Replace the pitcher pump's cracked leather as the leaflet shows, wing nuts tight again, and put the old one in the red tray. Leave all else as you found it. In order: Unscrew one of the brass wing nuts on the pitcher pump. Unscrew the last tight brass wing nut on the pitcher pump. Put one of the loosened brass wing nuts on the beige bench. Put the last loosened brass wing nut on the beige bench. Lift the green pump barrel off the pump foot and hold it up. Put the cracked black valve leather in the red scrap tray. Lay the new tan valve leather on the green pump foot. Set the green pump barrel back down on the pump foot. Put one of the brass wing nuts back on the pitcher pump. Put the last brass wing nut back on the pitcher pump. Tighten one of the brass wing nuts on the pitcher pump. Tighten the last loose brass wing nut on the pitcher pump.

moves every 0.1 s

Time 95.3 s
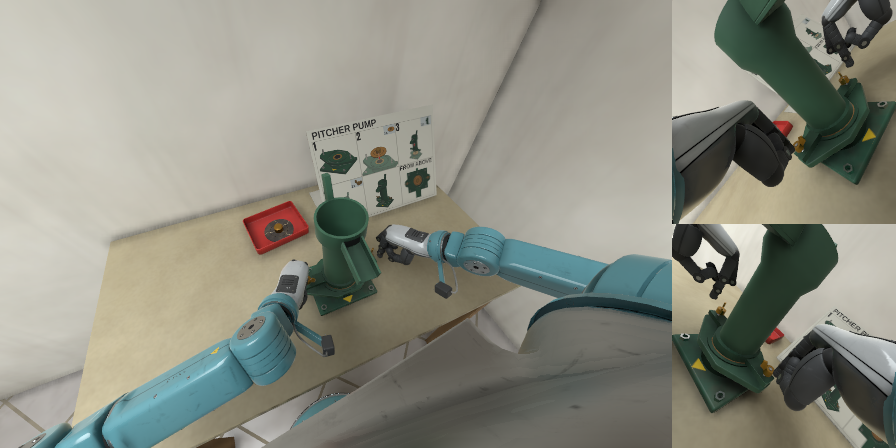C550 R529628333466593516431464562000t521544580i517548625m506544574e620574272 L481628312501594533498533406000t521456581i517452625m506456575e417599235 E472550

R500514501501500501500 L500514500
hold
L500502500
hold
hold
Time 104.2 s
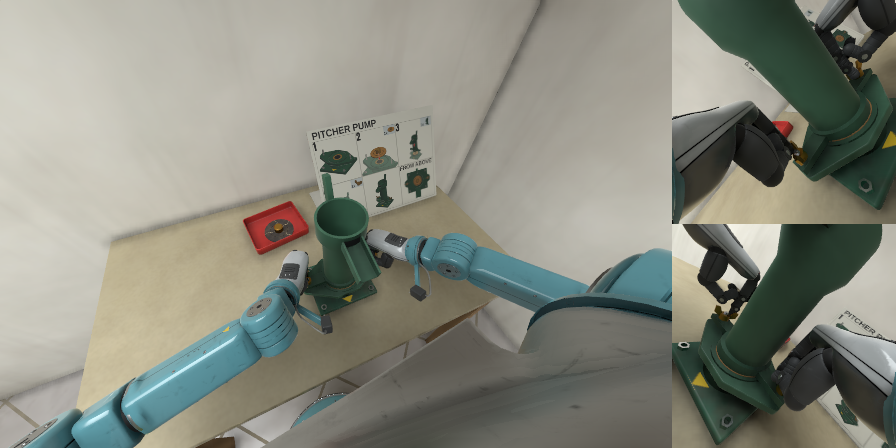C550 R518632334464592515431463562000t521544580i519538620m506544574e612586273 L480633322501594534498534406000t521456580i518454624m506456575e419598240 E472550

R501500508i499506502 L507500501
R502500508 L508500500i499495502
R503500509i498507503 L508500500
R504500509 L508500499i499495501
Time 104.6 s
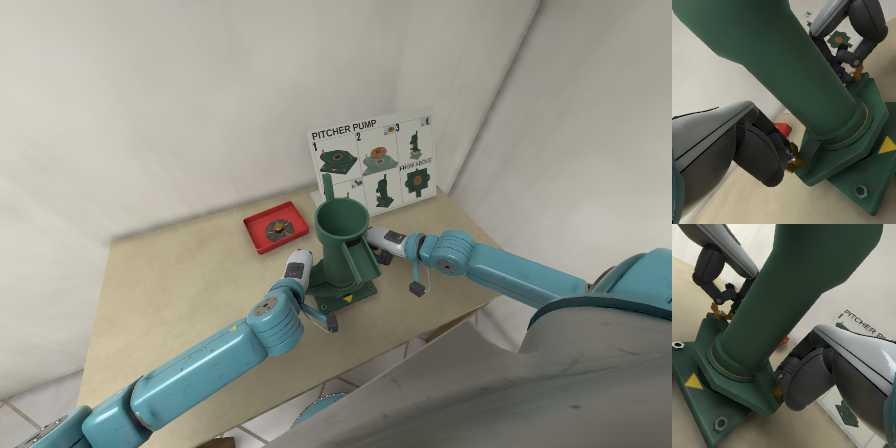C550 R518632336464592515431463562000t521544580i519539620m506544574e612586275 L482632322500594534498534406000t521456580i517450625m506456575e421598240 E472550

R500500500500500500500 L500500500
L498500501i499498500
Li500502500
Ri500502501 Li501505499
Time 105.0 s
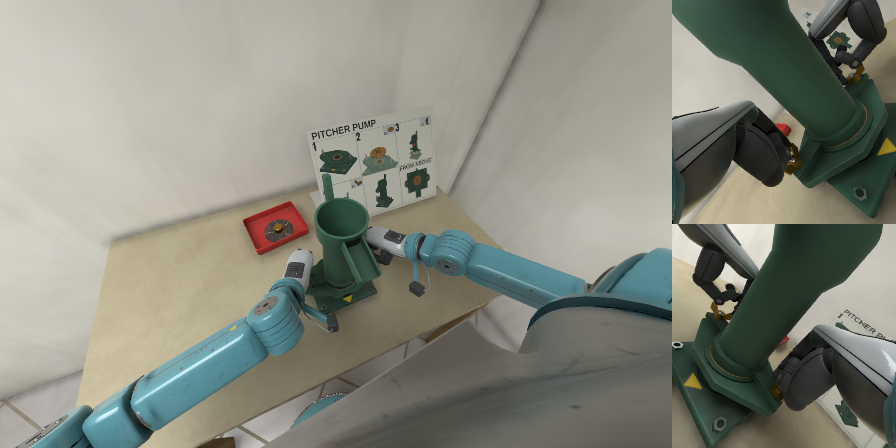C550 R518632335464592515431463562000t521544580i518545623m506544574e612586274 L482632322501594534498534406000t521456580i516447626m506456575e421598240 E472550

Li501507498
Ri500502501 Li501503499
L500501500
hold
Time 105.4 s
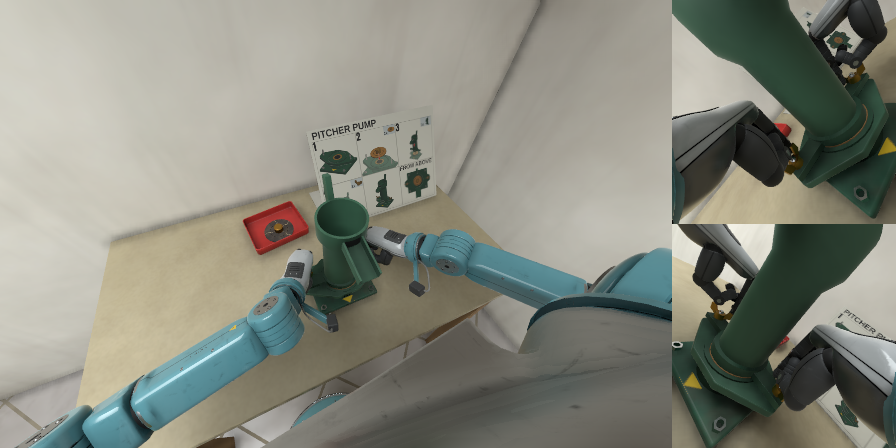C550 R518632335464592515431463562000t521544580i518548624m506544574e612586274 L482633322501594534498534406000t521456580i517452625m506456575e421598240 E472550

R499500500501500499500 Li499499500
R499500501 L502500500
L504500499i499499501
L506500498i499498501
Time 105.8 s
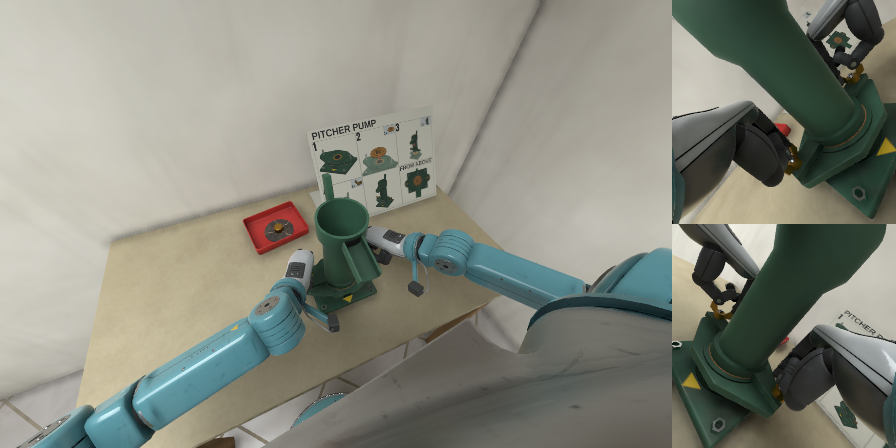C550 R518632336465592516430463561000t521544580i518548625m506544574e611586274 L483633322501594534498534406000t521456580i517450625m506456575e422598240 E472550

L506500497
L506500497i501505498
L506500496
Ri499501500 L506500496
